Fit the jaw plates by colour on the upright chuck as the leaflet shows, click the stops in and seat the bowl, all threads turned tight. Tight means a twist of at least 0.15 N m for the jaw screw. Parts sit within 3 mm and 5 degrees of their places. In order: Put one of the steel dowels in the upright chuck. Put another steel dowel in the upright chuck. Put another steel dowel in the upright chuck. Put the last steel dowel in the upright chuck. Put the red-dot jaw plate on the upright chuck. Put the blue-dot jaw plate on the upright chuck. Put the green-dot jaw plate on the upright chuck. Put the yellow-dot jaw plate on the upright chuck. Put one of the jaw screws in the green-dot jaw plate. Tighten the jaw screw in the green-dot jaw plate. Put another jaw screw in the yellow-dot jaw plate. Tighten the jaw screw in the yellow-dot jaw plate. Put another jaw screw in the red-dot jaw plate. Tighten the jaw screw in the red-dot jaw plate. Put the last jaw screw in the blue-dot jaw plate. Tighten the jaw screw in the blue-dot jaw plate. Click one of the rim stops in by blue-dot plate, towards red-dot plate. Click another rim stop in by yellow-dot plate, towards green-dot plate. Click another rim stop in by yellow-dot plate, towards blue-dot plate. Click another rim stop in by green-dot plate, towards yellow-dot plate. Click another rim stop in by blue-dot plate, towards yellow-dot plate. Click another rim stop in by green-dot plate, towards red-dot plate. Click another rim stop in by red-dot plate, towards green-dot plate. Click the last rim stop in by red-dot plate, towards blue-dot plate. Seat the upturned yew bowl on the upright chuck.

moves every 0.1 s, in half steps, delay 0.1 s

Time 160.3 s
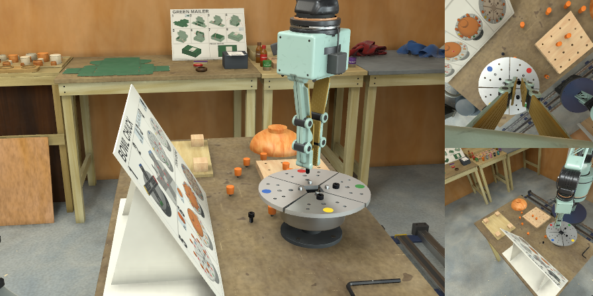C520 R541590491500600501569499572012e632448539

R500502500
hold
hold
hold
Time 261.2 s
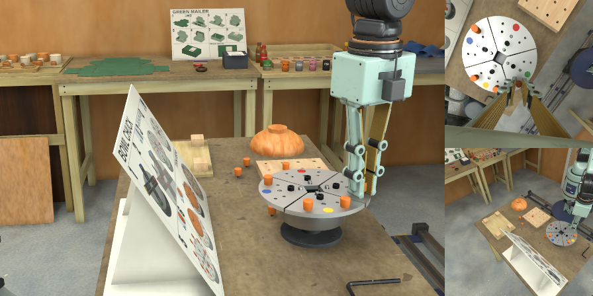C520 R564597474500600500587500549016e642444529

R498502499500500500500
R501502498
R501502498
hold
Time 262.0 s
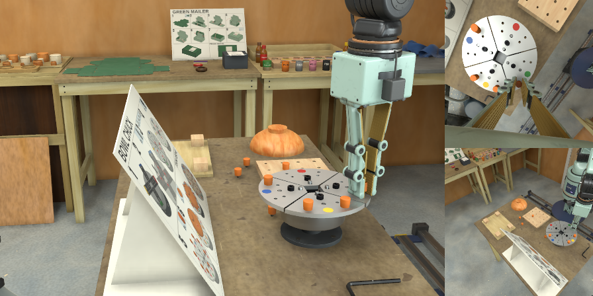C520 R564597474500600500587500549015e643444529

R500474500
R498480499
hold
hold
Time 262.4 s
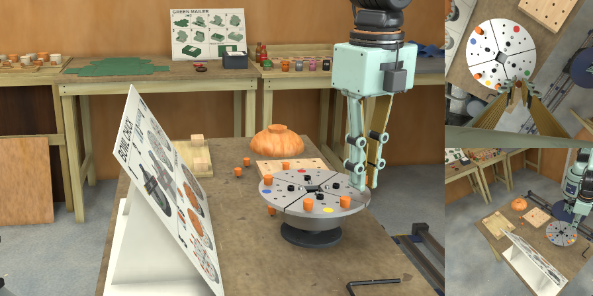C520 R564593473500600500587501549015e644442530

hold
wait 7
R502504501504500502500
R502508501507500503500
R500512500511500505500
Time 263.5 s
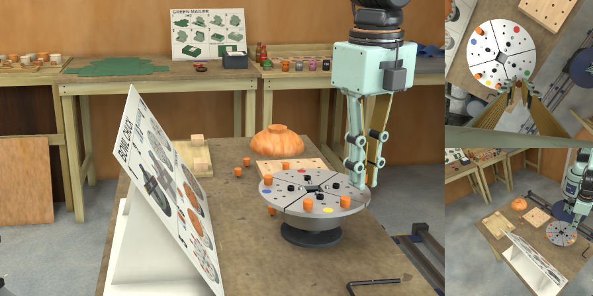C520 R564593474500600500587500549015e644442530

R498512499510500507500
R498512499510500507500
R500510500508500506500
R500508500
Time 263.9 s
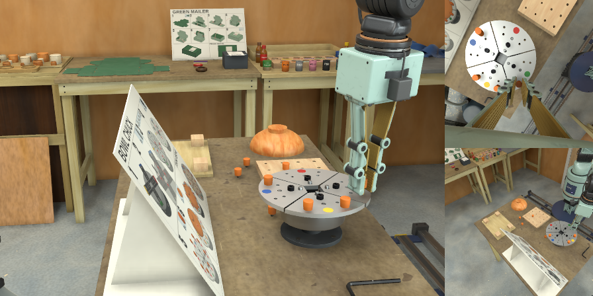C520 R564595474496600507587500548015e645444526

R500506500
R500504500
hold
hold
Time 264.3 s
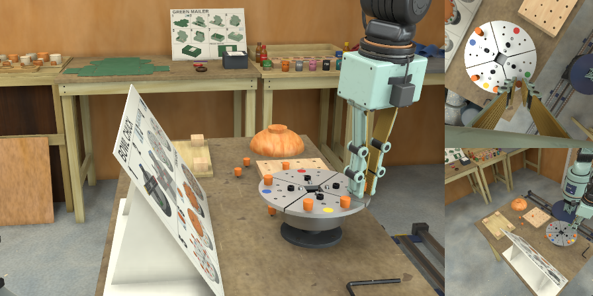C520 R564596473495599509587500549015e645444525

R502502501
hold
hold
R499502502500500500510
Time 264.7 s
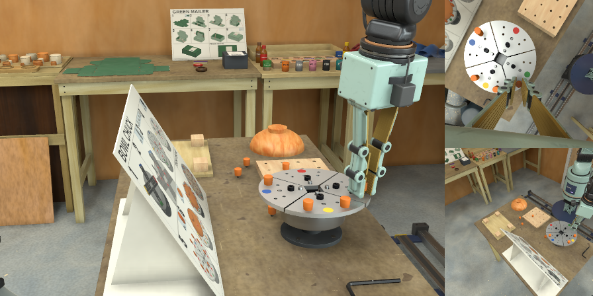C520 R564597474494599509587501549015e645444525

R499502502500500500506
hold
hold
R500502500
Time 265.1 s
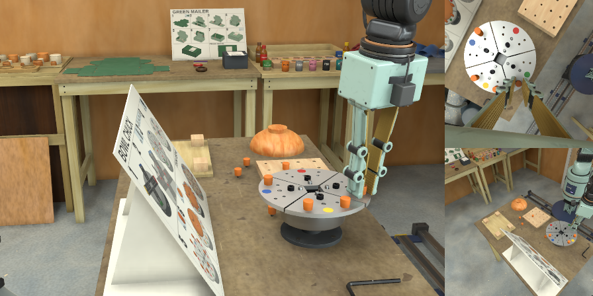C520 R564596474494599508587501549021e645444525

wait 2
R498492499496500498503
R498480499492500494500
R497472501488500492500
R498476499488500492500
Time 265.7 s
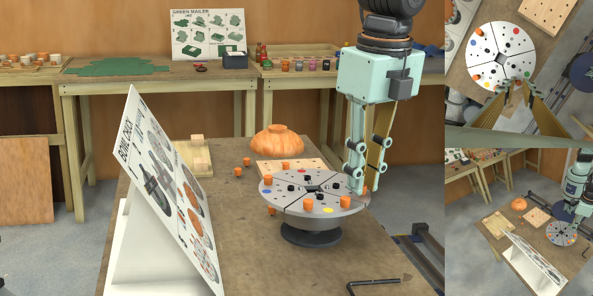C520 R564594474497600505587501549024e645443527

R500486500492500494500
hold
hold
hold
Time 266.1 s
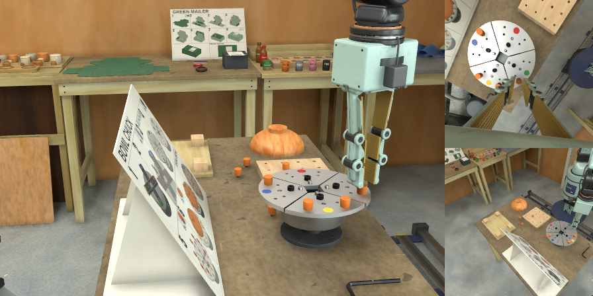C520 R564591474500600500587500549024e645441530

R500500500500500500476
hold
hold
hold
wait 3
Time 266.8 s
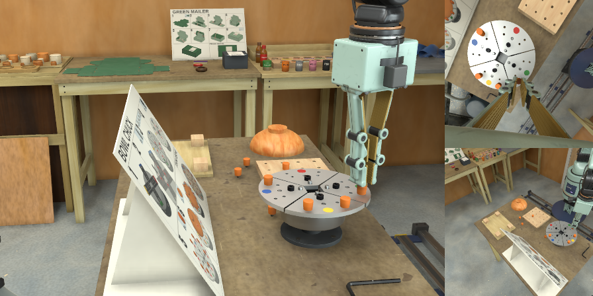C520 R564591474500600500587500549004e645441530

hold
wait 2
R500502500
R500508500
R500512500
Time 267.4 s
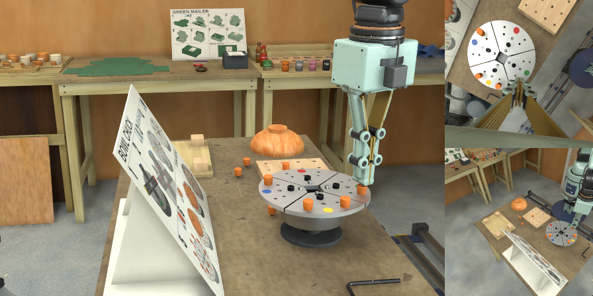C520 R564591474500600500587500549000e645442530

R500512500
R500510500
R500512500
R500516500
R500520500
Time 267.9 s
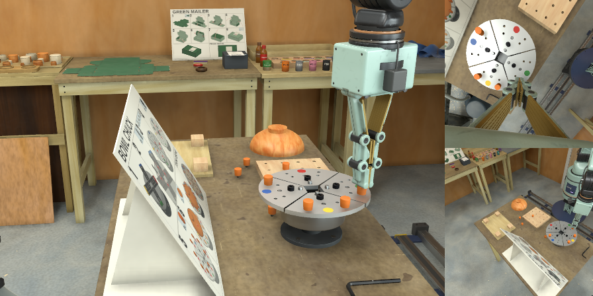C520 R564593474500600500587500549000e644442530

R499522502
R499524502
R498502499
hold
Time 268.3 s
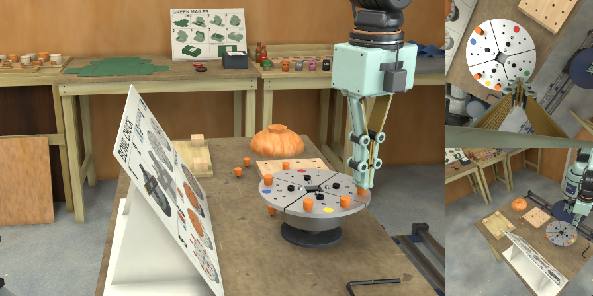C520 R564593474500600500587500549000e644442530

R500502500
hold
hold
hold
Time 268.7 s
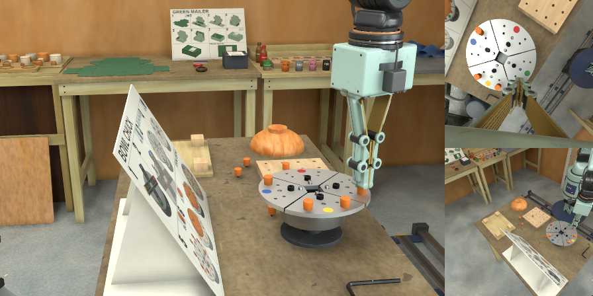C520 R564593474500600500587500549000e644442530

R499492502
R499482502
R502482501
hold
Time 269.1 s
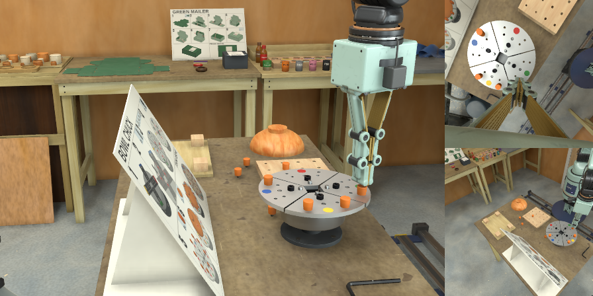C520 R564591474500600500587500549000e644442530

hold
hold
R498484504500500500532
R496472509
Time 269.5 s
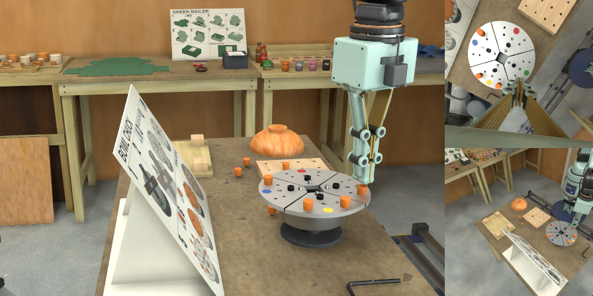C520 R564591474500600500587500549000e645441530

R492476527
R486496546
R478510569
R472512586
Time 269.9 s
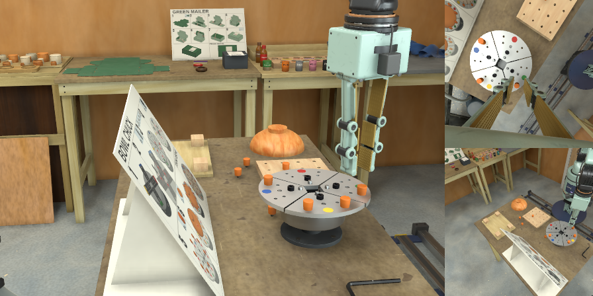C520 R562587480499600500587500549032e646439534

R467514602
R465516607
R466516610
R466518610
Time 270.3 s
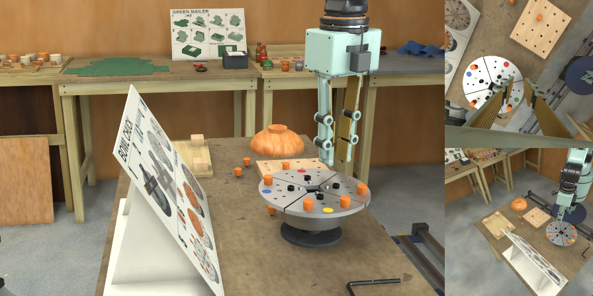C520 R555590501500600499587500549032e641438544

R463516611
R464516609
R464516609
R464518609
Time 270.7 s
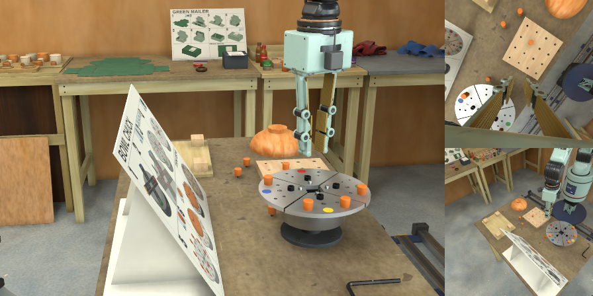C520 R548594524500600499587500549032e636438555

R466518610
R468520604
R471530588
R478542564
